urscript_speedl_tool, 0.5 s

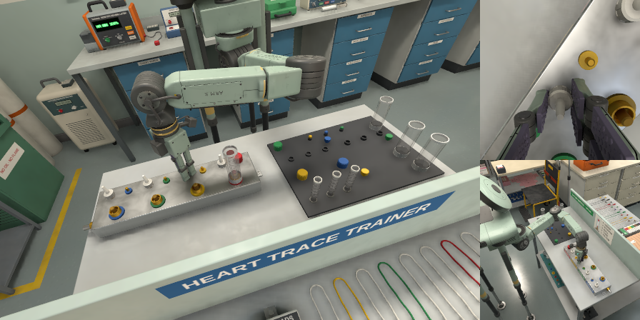R -214 450 418, -1 100 0, 77 0 -64, 24. Base. Camera 521, -8 71 70, 99 11 0

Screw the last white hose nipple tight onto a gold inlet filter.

speedl(in_tool([0.001, -0.001, 0.000, 0.00, 0.00, 0.07]), a=5)
rq_move(180)
set_base([0.000, 0.000, 0.000])
